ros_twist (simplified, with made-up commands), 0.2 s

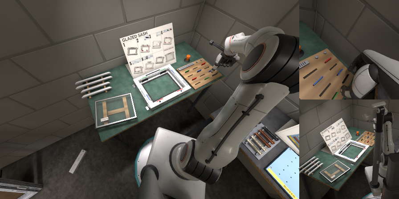R 744 -107 96, -2 3 -100, 87 -49 -3, 38, tips 21 25 177, 21 107 178, 9 62 105, -14 57 94, -30 55 84. Base. Camera 4 177 698, 46 15 -87, 32 -95 0

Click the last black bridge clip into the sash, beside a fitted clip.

twist: {linear: {x: 0.038, y: -0.098, z: -0.049}, angular: {x: -0.10, y: -0.18, z: -0.75}}
gripper: {position: 0.038}
thumb: {thumb_x: 0.000, thumb_y: 0.000, thumb_z: 0.000}
index: {index_x: 0.000, index_y: 0.000, index_z: 0.000}
middle: {middle_x: 0.000, middle_y: 0.000, middle_z: 0.000}
ring: {ring_x: 0.000, ring_y: 0.000, ring_z: 0.000}
little: {little_x: 0.000, little_y: 0.000, little_z: 0.000}
cmd_vel: {linear: {x: 0.000, y: 0.000}, angular: {z: 0.00}}
